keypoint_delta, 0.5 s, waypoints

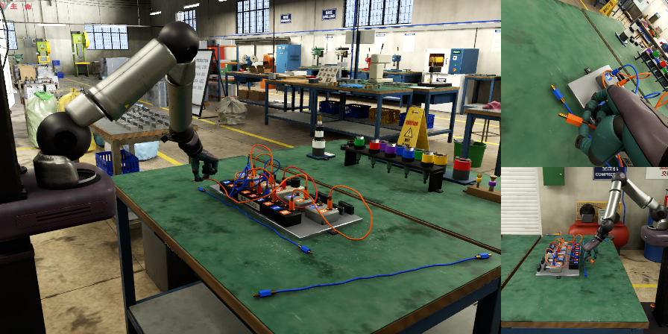R -165 447 1385, 3 100 -2, 53 0 85, 0, tips 18 36 106, 20 54 107, 7 45 63, -10 43 56, -22 42 51. Base. Camera 510, 0 27 96, 100 0 0

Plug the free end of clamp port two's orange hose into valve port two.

R466465516626462471614462485t501510494i501489494m500500501r500500500l500500500 B500500500
